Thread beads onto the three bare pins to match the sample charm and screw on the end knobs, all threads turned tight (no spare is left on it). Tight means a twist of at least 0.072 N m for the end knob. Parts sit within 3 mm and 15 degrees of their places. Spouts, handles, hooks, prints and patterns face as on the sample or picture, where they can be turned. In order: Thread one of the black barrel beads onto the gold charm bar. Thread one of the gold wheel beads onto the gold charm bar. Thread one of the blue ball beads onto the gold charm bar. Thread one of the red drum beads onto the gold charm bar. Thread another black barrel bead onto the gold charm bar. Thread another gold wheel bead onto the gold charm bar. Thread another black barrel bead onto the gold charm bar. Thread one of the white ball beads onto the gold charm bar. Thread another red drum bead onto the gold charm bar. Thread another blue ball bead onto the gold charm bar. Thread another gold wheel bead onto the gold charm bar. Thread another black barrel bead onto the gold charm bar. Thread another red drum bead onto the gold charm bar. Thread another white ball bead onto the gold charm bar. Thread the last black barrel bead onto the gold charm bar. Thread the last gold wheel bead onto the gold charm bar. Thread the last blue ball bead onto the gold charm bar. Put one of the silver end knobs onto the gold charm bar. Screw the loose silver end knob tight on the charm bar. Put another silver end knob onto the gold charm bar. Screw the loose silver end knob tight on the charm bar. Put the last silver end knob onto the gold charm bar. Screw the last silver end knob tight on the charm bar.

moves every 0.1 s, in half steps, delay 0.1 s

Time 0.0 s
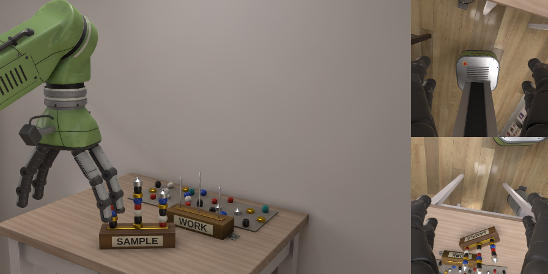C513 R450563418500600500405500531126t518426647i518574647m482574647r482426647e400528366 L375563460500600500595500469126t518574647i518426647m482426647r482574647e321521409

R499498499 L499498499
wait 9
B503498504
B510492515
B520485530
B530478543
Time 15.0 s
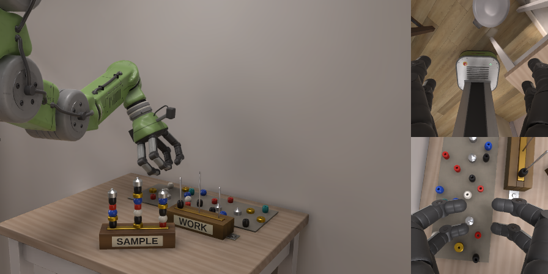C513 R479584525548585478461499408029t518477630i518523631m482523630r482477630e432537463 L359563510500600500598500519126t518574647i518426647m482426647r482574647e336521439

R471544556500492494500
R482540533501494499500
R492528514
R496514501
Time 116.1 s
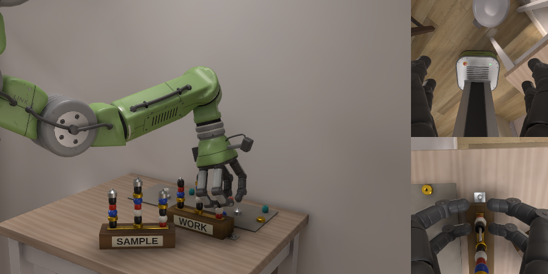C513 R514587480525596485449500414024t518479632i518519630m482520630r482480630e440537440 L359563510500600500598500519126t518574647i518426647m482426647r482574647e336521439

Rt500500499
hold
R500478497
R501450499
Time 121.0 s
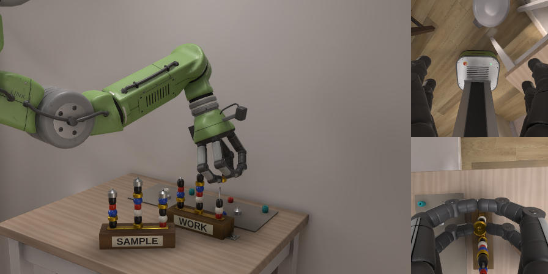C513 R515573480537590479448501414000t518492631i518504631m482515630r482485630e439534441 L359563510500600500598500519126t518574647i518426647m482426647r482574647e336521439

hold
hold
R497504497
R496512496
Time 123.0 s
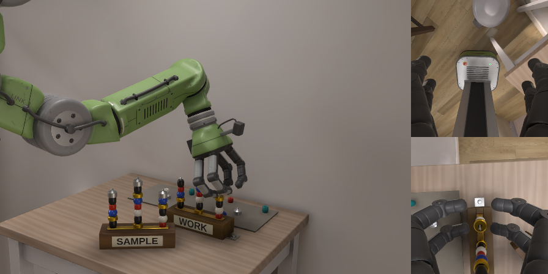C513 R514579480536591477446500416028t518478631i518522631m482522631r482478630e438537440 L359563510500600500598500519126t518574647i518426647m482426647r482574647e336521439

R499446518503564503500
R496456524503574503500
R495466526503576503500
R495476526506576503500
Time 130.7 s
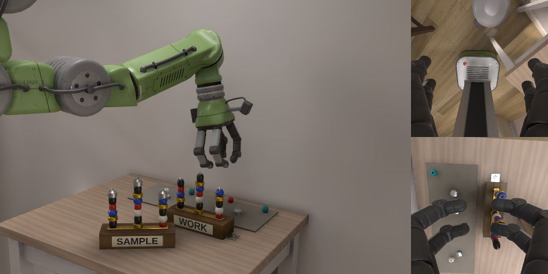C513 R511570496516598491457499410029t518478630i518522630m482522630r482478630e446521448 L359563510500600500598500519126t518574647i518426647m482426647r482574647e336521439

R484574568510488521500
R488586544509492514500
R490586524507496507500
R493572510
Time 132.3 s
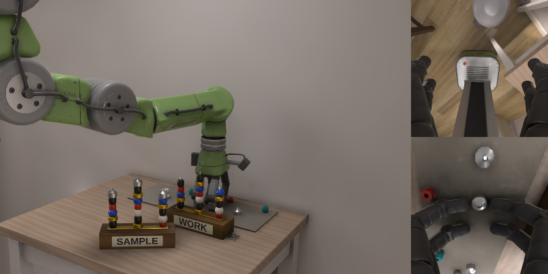C513 R506603515500600499467499406024t518480630i518520630m482520630r482480630e454532458 L359563510500600500598500519126t518574647i518426647m482426647r482574647e336521439

R499498499t500502500i500495500m500495500r500505500
Rt500502500i500495500r500505500
Rt500498500i500501500m500496500r500505500
Ri500501500m500495500r500505500
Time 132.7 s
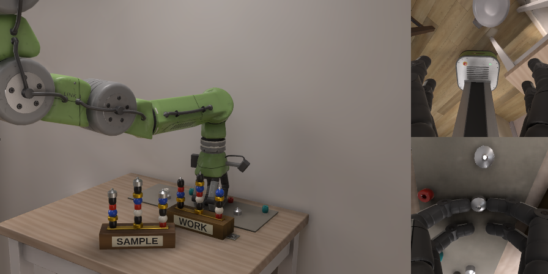C513 R506604515500600500467500406016t518483631i518515631m482515630r482486631e454532458 L359563510500600500598500519126t518574647i518426647m482426647r482574647e336521439

Rr500505500
Rm500495500r500505500
Rm500495500r500505500
Rm500495500r500505500
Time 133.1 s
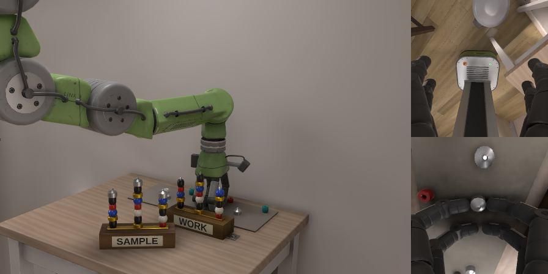C513 R506604515500600500467500406019t518481631i518516631m482510630r482491631e454532458 L359563510500600500598500519126t518574647i518426647m482426647r482574647e336521439

Rm500495500r500503500
Rt500505499i500496498m500498498r500503498
Rt500505500i500497500m500497500r500502500
Rt500507500i500495500r500502499
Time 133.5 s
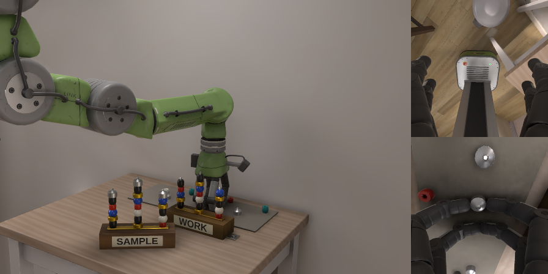C513 R506604515500600500467500406016t518483630i518515630m482507631r482494631e454532458 L359563510500600500598500519126t518574647i518426647m482426647r482574647e336521439

Rt500502499i500497499m500496498r500504498
Rt500504498i500493496m500493496r500507496
Rt500505496i500490494m500491494r500510494
R499494499i500491495r500509494
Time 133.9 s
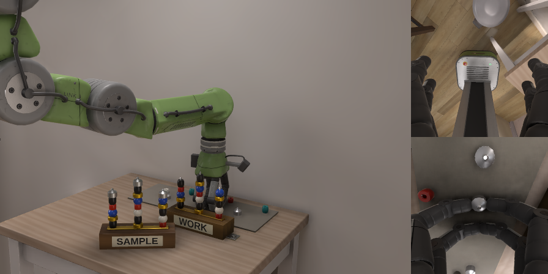C513 R506604515500600500467500406014t518485631i518515631m482506631r482494631e454532458 L359563510500600500598500519126t518574647i518426647m482426647r482574647e336521439

R499472496t500507497i500490496m500490495r500510495
R494446492501494501500
R481420482501480501500
R468406469500466500500
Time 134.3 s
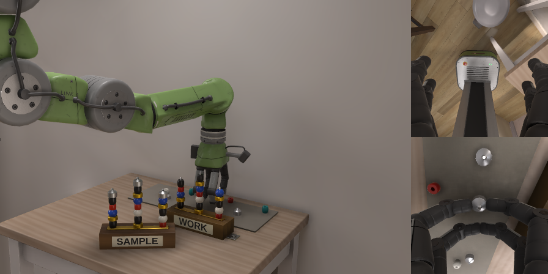C513 R505596514500600500471500404014t518485631i518515631m482506631r482495631e453531457 L359563510500600500598500519126t518574647i518426647m482426647r482574647e336521439

R457404458500454500500
R450412451499444501500
R444424446497436500500
R443438444499434501500
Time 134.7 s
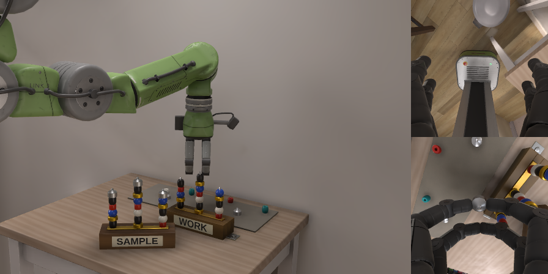C513 R496576505501600501507501400014t518485631i518515631m482506631r482495631e445524449 L359563510500600500598500519126t518574647i518426647m482426647r482574647e336521439

R448464447499436501500
R456492454499444501500
R470518468497462503500
R484534482497482503500
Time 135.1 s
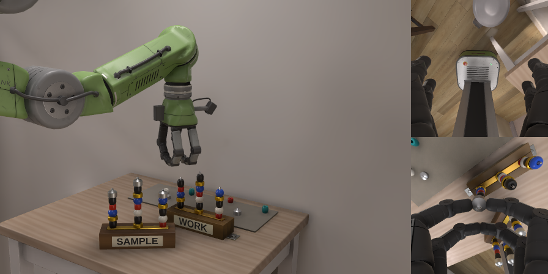C513 R486571494500600501549501413014t518485631i518515631m482506631r482495631e435526439 L359563510500600500598500519126t518574647i518426647m482426647r482574647e336521439

R494524492499494501500
R497508497
hold
hold
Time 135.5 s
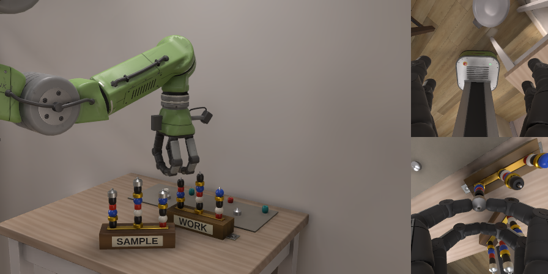C513 R485575493499600500554501416013t518485631i518515631m482506631r482495631e434528437 L359563510500600500598500519126t518574647i518426647m482426647r482574647e336521439

hold
hold
R499508499
R499516499
R499514499e500520500 Le500498500
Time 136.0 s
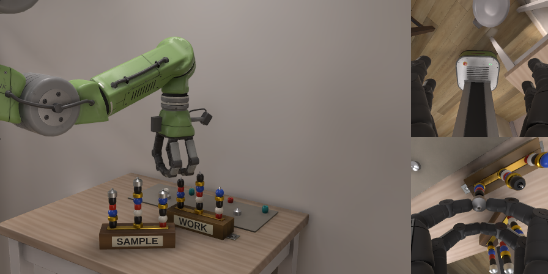C513 R484576493499600500553500415013t518485631i518515631m482506631r482495631e434528437 L359563510500600500598500519126t518574647i518426647m482426647r482574647e336521439

R497510497
R499508496
R500506497
hold
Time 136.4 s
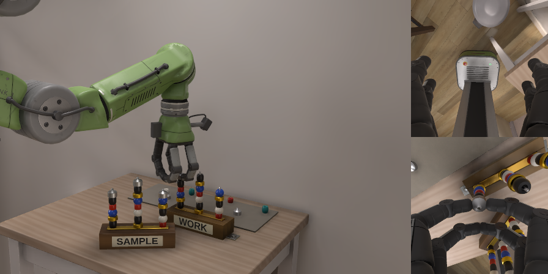C513 R484579493499600500553500415013t518485631i518515631m482506631r482495631e434531437 L359563510500600500598500519126t518574647i518426647m482426647r482574647e336521439

hold
R497500497
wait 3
R497500500499510499500
R496500501499526499500
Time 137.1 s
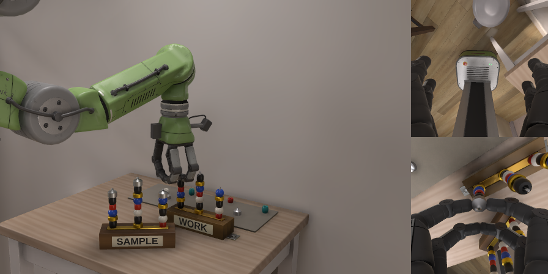C513 R484579493499600500553501415013t518486631i518515631m482506631r482495631e434532437 L359563510500600500598500519126t518574647i518426647m482426647r482574647e336521439

R494500506500558500500
R494498511500588500500
R497498514500602500500
R502500516500606500500
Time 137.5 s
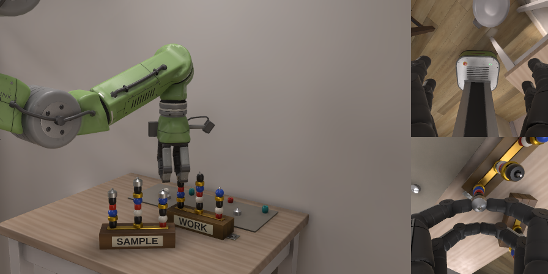C513 R484579495500600500514500401013t518486631i518515631m482506631r482495631e434534438 L359563510500600500598500519126t518574647i518426647m482426647r482574647e336521439

R504500513500606500500
R506498511500606500500
R510498510500606500500
R513498510500606500500e510504513
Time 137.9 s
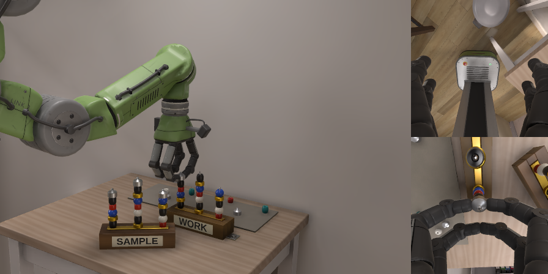C513 R485579498500600500438500422013t518486631i518515631m482506631r482495631e437538442 L359563510500600500598500519126t518574647i518426647m482426647r482574647e336521439

R514498505500606500500e509496508
R513498501500600500500e509502508 Le500498500
R510498498501570499500e507506507 Le500496500
R504498499501538499500t500504498i500493497m500492496r500508496e503502503
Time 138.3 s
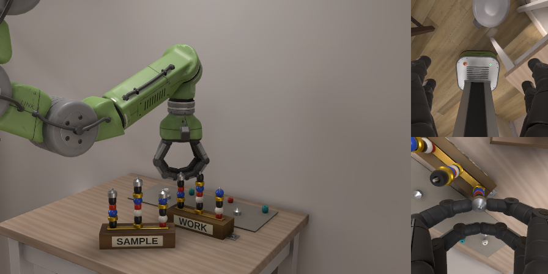C513 R488579500499600500401499489013t518486631i518515631m482506631r482495631e440539444 L359563510500600500598500519126t518574647i518426647m482426647r482574647e336521439

R500500497500516500500t500501500i500497499m500497499r500503499
Rt500499500i500501500m500501500r500499500
Rt500499500e500498500 Le501508504
R499498499500500500500t500498499i500502500m500502499r500498499
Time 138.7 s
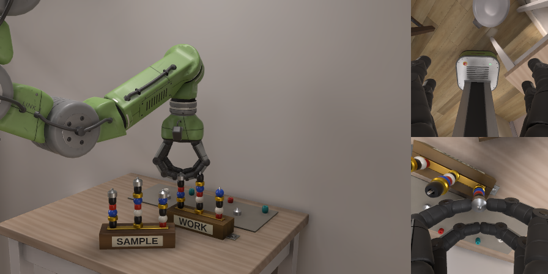C513 R489579500500600500400500507015t518485631i518515631m482507632r482494632e440539445 L359563510500600500598500519126t518574647i518426647m482426647r482574647e336520439

R499498499t500498499i500502499m500502499r500498499
Rt500494501i500506500m500507500r500493500
Rt500493501i500507500m500513500r500487500
Rt500497500i500504500m500511500
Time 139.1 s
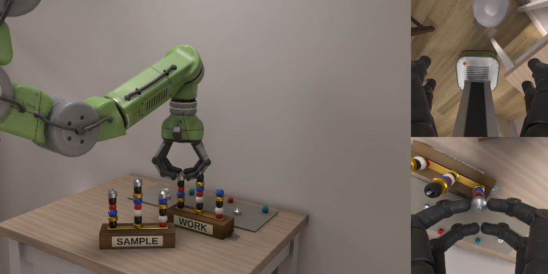C513 R489580500500600500400500507021t518481631i518518631m482510631r482491631e440539445 L359563510500600500598500519126t518574647i518426647m482426647r482574647e336521439

Rt500501499i500500499r500492499
hold
Ri500499500
Ri500499500
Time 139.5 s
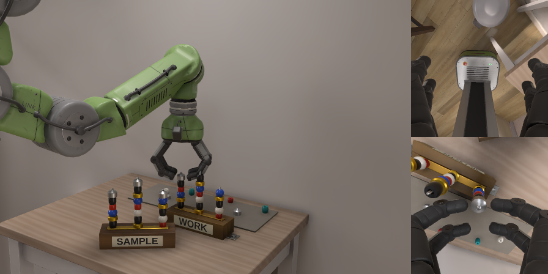C513 R489580500500600500400500507026t518479630i518521630m482521631r482479631e440539445 L359563510500600500598500519126t518574647i518426647m482426647r482574647e336521439

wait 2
R497496497500490500500
R496496496500474500500
R490496496500442500500
R486498495501410499500
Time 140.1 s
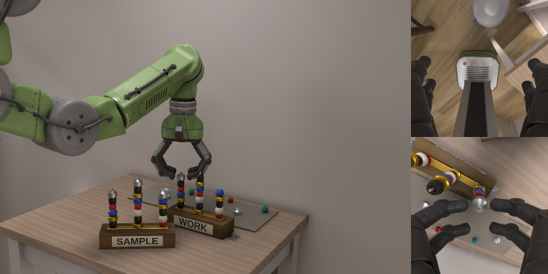C513 R488579500500600500400500498025t518479630i518521630m482521631r482479631e440538444 L359563510500600500598500519126t518574647i518426647m482426647r482574647e336521439

R483498492501396499500
R483498489500394500500
R487498485500394500500
R490498485500396500500
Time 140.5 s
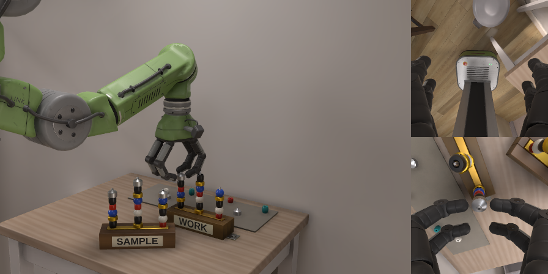C513 R485579499500600500428500431025t518479630i518521630m482521631r482479631e437535442 L359563510500600500598500519126t518574647i518426647m482426647r482574647e336521439

R493498482500394500500
R496498482500394500500t500503500i500498500m500496499r500503500
R498498482500394500500t500505500i500495500m500494499r500505500
R501498482500400500500r500505500
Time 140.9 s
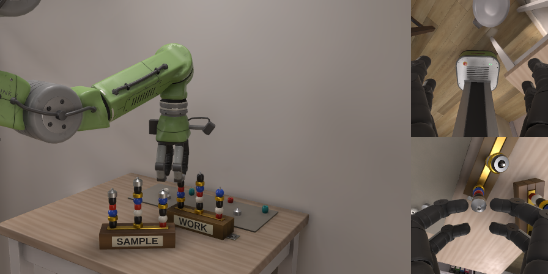C513 R484579495500600500500500400024t518480630i518520630m482520631r482480631e434531438 L359563510500600500598500519126t518574647i518426647m482426647r482574647e336521439

R501500487500430500500t500503500i500495500m500495500r500505500
R501500493500464500500t500498500i500498500m500499500r500501500
R500498497500494500500t500503497i500492496m500493496r500507496
R499498501500520500500t500509494i500485491m500486491r500514491
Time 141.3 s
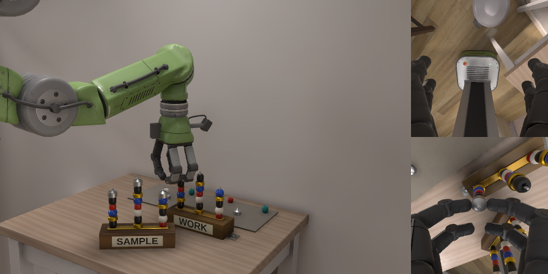C513 R485579493500600500552500414017t518483631i518516631m482514630r482485631e433528436 L359563510500600500598500519126t518574647i518426647m482426647r482574647e336521439

R496498507500558500500t500512493i500481488m500482488r500518488
R494496511500590500500t500510494i500484490m500489493r500511493
R495496514500604500500t500511495i500484492m500491497r500509497
R500496514500606500500t500509497i500487494m500494499r500506499
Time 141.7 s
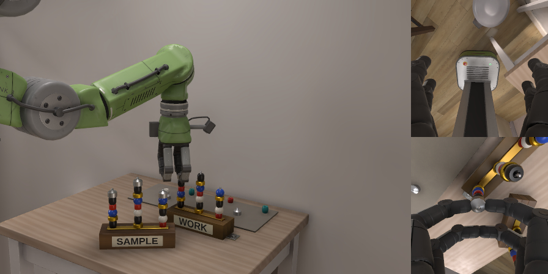C513 R484579495500600500514500401013t518485629i518513629m482506625r482494625e434530438 L359563510500600500598500519126t518574647i518426647m482426647r482574647e336521439

R503498514501608499500t500508497i500488495m500496500r500505499
R507498513501606499500t500506498i500491496m500499500r500502500
R510498510500606500500t500504498i500493497m500501501r500499500
R511498508500606500500t500503499i500495498m500502502r500498501
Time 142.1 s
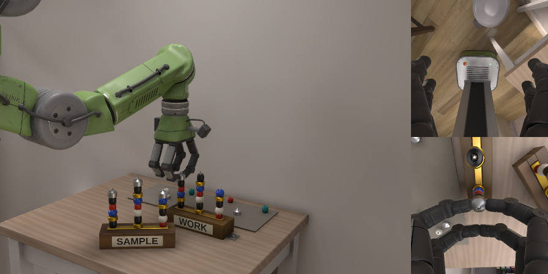C513 R485579498500600500438500421013t518485630i518514630m482506627r482494627e436535441 L359563510500600500598500519126t518574647i518426647m482426647r482574647e336521439

R514498505500606500500t500502499i500496498m500503501r500497501
R514498503500600500500t500501499i500497498m500503501r500497501
R510498498500570500500i500497498m500503501r500497501
R506498497500538500500t500501500i500498499
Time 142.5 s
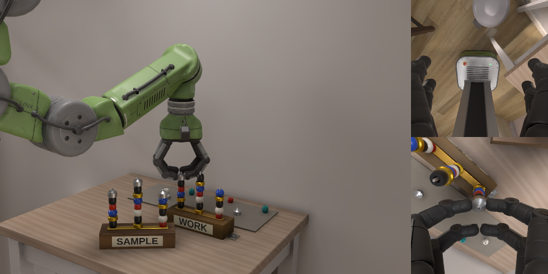C513 R488579500500600500401500489014t518484631i518515631m482509628r482491628e440539444 L359563510500600500598500519126t518574647i518426647m482426647r482574647e336521439

R500498497500518500500t500501500i500499500m500499500r500501500e501494501
Rt500499500i500500501
Ri500501500m500500499r500500499
R500498497500500500500t500498500i500502500m500502500r500498500
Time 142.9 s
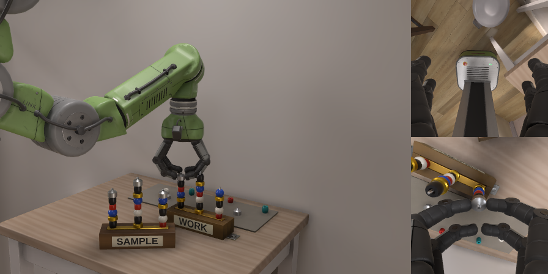C513 R489579500500600500400500508016t518484631i518516631m482509629r482490629e440539445 L359563510500600500598500519126t518574647i518426647m482426647r482574647e336521439

Rt500498500i500503499m500503500r500497500
Rt500495500i500505500m500508501r500493501
R497498497t500497499i500504499m500509501r500492501
Rt500498500i500502500
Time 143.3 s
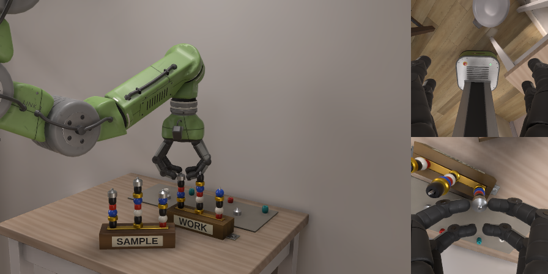C513 R489579500500600500400500508022t518481631i518519631m482512629r482487629e440539445 L359563510500600500598500519126t518574647i518426647m482426647r482574647e336521439

R497498497500490500500m500505501r500496501
R496498499500476500500r500498501
R489498497500446500500t500501500
R484498496500414500500r500499501
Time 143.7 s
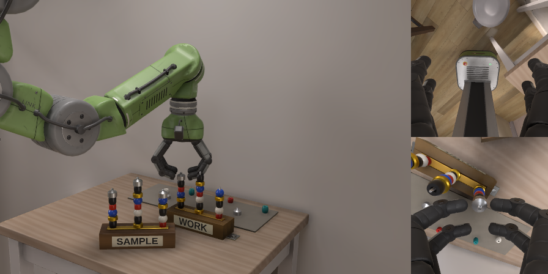C513 R489579500500600500400500500026t518479631i518521631m482520630r482481630e440538444 L359563510500600500598500519126t518574647i518426647m482426647r482574647e336521439

R483498492500398500500
R484498487501394499500
R487498485503394500500
R490498485500394500500
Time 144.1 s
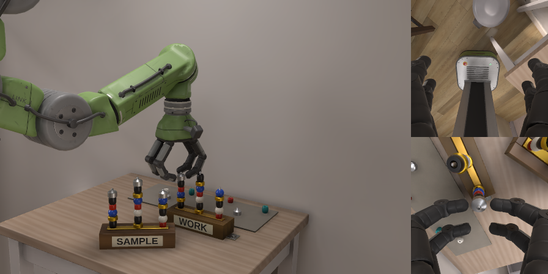C513 R486579499500600500425500434025t518480631i518521631m482520630r482480631e437535442 L359563510500600500598500519126t518574647i518426647m482426647r482574647e336521439

R493498485500394500500
R496498482500394500500t500502500i500497500m500498501r500502500e491492489
R498498482500394500500t500505500i500495500m500496501r500505500e494500492
R501498482500398500500i500495500m500495500r500505500e496504493
